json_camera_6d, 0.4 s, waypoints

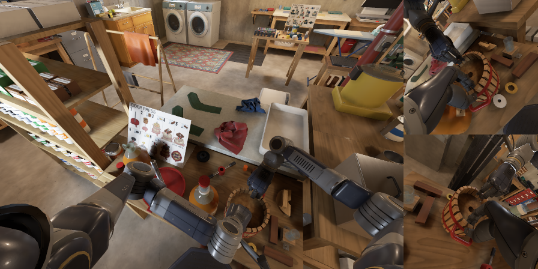R 239 253 659, -1 68 73, -64 56 -53, 7, tips 15 35 124, 22 57 126, 7 57 125, -10 42 56, -22 42 51. L 140 342 578, 0 68 74, -63 57 -52, 7, tips 15 -34 124, 23 -56 125, 6 -56 125, -10 -43 56, -22 -42 51. Base. Camera 1571, 0 -68 -74
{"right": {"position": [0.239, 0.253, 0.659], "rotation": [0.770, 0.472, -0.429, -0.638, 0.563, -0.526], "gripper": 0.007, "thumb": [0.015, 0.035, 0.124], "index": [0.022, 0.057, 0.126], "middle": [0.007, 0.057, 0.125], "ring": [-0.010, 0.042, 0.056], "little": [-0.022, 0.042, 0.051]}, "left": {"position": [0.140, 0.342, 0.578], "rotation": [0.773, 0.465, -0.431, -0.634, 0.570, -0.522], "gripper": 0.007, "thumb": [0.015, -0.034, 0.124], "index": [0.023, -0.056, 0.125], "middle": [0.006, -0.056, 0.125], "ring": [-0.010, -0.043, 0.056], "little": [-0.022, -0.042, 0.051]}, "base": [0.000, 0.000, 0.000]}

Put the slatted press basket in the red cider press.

{"right": {"position": [0.249, 0.156, 0.536], "rotation": [0.628, 0.574, -0.526, -0.779, 0.464, -0.423], "gripper": 0.000, "thumb": [0.018, 0.066, 0.110], "index": [0.021, 0.040, 0.119], "middle": [0.005, 0.043, 0.118], "ring": [-0.010, 0.043, 0.056], "little": [-0.021, 0.042, 0.051]}, "left": {"position": [0.129, 0.228, 0.472], "rotation": [0.631, 0.570, -0.525, -0.775, 0.467, -0.425], "gripper": 0.000, "thumb": [0.018, -0.063, 0.111], "index": [0.021, -0.043, 0.119], "middle": [0.005, -0.043, 0.118], "ring": [-0.010, -0.044, 0.056], "little": [-0.021, -0.041, 0.051]}, "base": [0.000, 0.000, 0.000]}
